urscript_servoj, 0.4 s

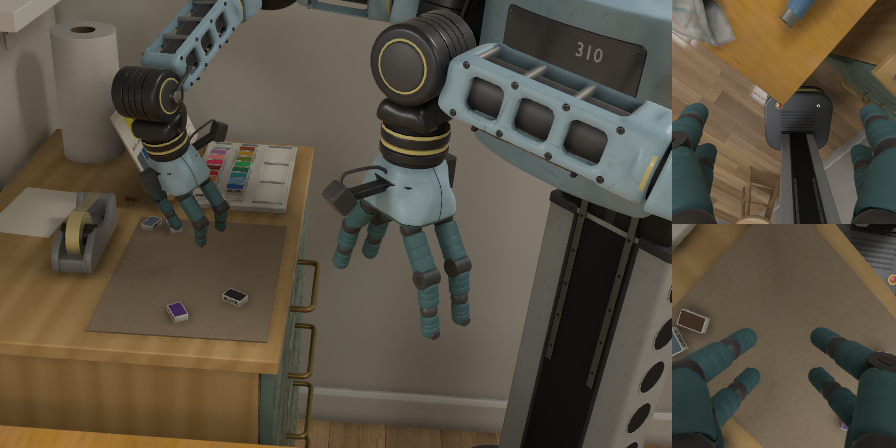R joints 101 61 -119 95 -79 86 112, 418 -347 873, -31 -5 -95, -15 99 0, 40, tips 19 -28 131, 19 28 131, -19 29 131, -19 -28 131. L joints 96 35 -84 106 -83 98 -18, 431 93 1027, 0 0 -100, 0 -100 0, 112, tips 19 66 131, 19 -66 131, -19 -66 131, -19 66 131. Torso joints 685. Base. Camera 872 551 1446, -54 -68 -49, -80 59 6
servoj([1.7563, 1.0563, -2.0856, 1.6521, -1.3857, 1.5039, 1.9558]) # right
rq_move(163) # right
set_thumb([0.019, -0.028, 0.131]) # right
set_index([0.019, 0.028, 0.131]) # right
set_middle([-0.019, 0.029, 0.131]) # right
set_ring([-0.019, -0.028, 0.131]) # right
servoj([1.6761, 0.6108, -1.4581, 1.8543, -1.4405, 1.7135, -0.3133]) # left
rq_move(0) # left
set_thumb([0.019, 0.066, 0.131]) # left
set_index([0.019, -0.066, 0.131]) # left
set_middle([-0.019, -0.066, 0.131]) # left
set_ring([-0.019, 0.066, 0.131]) # left
set_torso([0.685])
set_base([0.000, 0.000, 0.0000])

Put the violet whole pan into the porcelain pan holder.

servoj([1.6399, 0.7390, -2.0013, 1.3760, -1.2454, 1.4457, 2.2018]) # right
set_index([0.019, 0.027, 0.131]) # right
set_ring([-0.019, -0.029, 0.131]) # right
servoj([1.6760, 0.6116, -1.4575, 1.8558, -1.4396, 1.7133, -0.3125]) # left
set_base([0.000, 0.000, 0.0004])
